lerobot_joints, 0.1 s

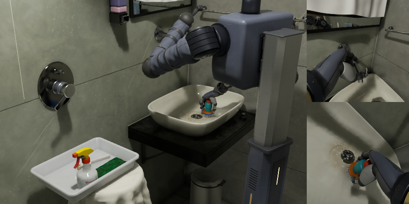R joints 7 37 -33 92 25 -43 17, 488 -241 776, 0 0 -100, 96 28 0, 50, tips 15 14 124, 21 79 125, 4 79 125, -12 73 122, -28 75 109. L joints 58 6 -53 103 20 -74 80, 573 -138 1213, 22 -64 -74, -97 -3 -26, 20, tips 15 -23 124, 16 -72 126, 6 -43 74, -10 -40 66, -22 -39 59. Torso joints 811. Base. Camera -911 1148 1622, 75 -54 -38, -58 -81 0
{"right_j1.pos": 6.9, "right_j2.pos": 36.7, "right_j3.pos": -32.6, "right_j4.pos": 92.2, "right_j5.pos": 24.8, "right_j6.pos": -43.0, "right_j7.pos": 16.7, "right_grip.pos": 52, "right_thumb_x.pos": 15.1, "right_thumb_y.pos": 14.4, "right_thumb_z.pos": 124.1, "right_index_x.pos": 21.0, "right_index_y.pos": 79.1, "right_index_z.pos": 125.0, "right_middle_x.pos": 4.0, "right_middle_y.pos": 79.2, "right_middle_z.pos": 125.2, "right_ring_x.pos": -12.4, "right_ring_y.pos": 73.1, "right_ring_z.pos": 122.0, "right_little_x.pos": -27.5, "right_little_y.pos": 74.8, "right_little_z.pos": 109.1, "left_j1.pos": 58.4, "left_j2.pos": 5.9, "left_j3.pos": -52.8, "left_j4.pos": 103.1, "left_j5.pos": 20.1, "left_j6.pos": -73.8, "left_j7.pos": 79.8, "left_grip.pos": 21, "left_thumb_x.pos": 14.9, "left_thumb_y.pos": -22.8, "left_thumb_z.pos": 124.4, "left_index_x.pos": 15.5, "left_index_y.pos": -71.8, "left_index_z.pos": 125.7, "left_middle_x.pos": 6.2, "left_middle_y.pos": -43.3, "left_middle_z.pos": 73.8, "left_ring_x.pos": -9.7, "left_ring_y.pos": -40.0, "left_ring_z.pos": 66.1, "left_little_x.pos": -21.5, "left_little_y.pos": -39.1, "left_little_z.pos": 59.5, "t1.pos": 811.4, "forward.pos": 0.0, "left.pos": 0.0, "turn_left.pos": 0.0}

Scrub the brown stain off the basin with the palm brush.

{"right_j1.pos": 12.5, "right_j2.pos": 36.2, "right_j3.pos": -34.1, "right_j4.pos": 85.4, "right_j5.pos": 29.8, "right_j6.pos": -41.6, "right_j7.pos": 12.5, "right_grip.pos": 36, "right_thumb_x.pos": 17.1, "right_thumb_y.pos": 39.1, "right_thumb_z.pos": 119.4, "right_index_x.pos": 20.1, "right_index_y.pos": 64.8, "right_index_z.pos": 123.4, "right_middle_x.pos": 3.7, "right_middle_y.pos": 70.8, "right_middle_z.pos": 123.2, "right_ring_x.pos": -12.4, "right_ring_y.pos": 73.1, "right_ring_z.pos": 122.0, "right_little_x.pos": -27.5, "right_little_y.pos": 74.8, "right_little_z.pos": 109.1, "left_j1.pos": 58.4, "left_j2.pos": 5.9, "left_j3.pos": -52.8, "left_j4.pos": 102.9, "left_j5.pos": 20.2, "left_j6.pos": -73.7, "left_j7.pos": 79.7, "left_grip.pos": 20, "left_thumb_x.pos": 15.0, "left_thumb_y.pos": -23.0, "left_thumb_z.pos": 124.4, "left_index_x.pos": 15.5, "left_index_y.pos": -71.4, "left_index_z.pos": 125.7, "left_middle_x.pos": 6.1, "left_middle_y.pos": -43.4, "left_middle_z.pos": 74.1, "left_ring_x.pos": -9.7, "left_ring_y.pos": -40.0, "left_ring_z.pos": 66.2, "left_little_x.pos": -21.0, "left_little_y.pos": -39.1, "left_little_z.pos": 59.4, "t1.pos": 811.3, "forward.pos": 0.0, "left.pos": 0.0, "turn_left.pos": 0.0}
